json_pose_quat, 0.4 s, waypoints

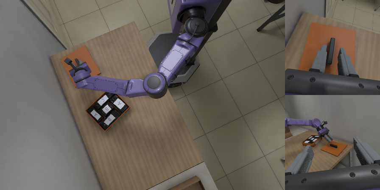R 497 -144 292, 45 89 -9, 89 -45 2, 94. L 642 245 81, 29 -64 -71, -91 -41 0, 28. Base. Camera 345 643 1118, -3 -18 -98, -99 12 0
{"right": {"position": [0.497, -0.144, 0.292], "rotation": [0.348, -0.626, -0.393, -0.578], "gripper": 0.094}, "left": {"position": [0.642, 0.245, 0.081], "rotation": [0.205, 0.778, -0.501, 0.320], "gripper": 0.028}, "base": [0.000, 0.000, 0.000]}

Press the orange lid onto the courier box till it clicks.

{"right": {"position": [0.498, -0.144, 0.292]}, "left": {"position": [0.652, 0.223, 0.038], "rotation": [0.210, 0.775, -0.502, 0.321]}, "base": [0.000, 0.000, -0.001]}
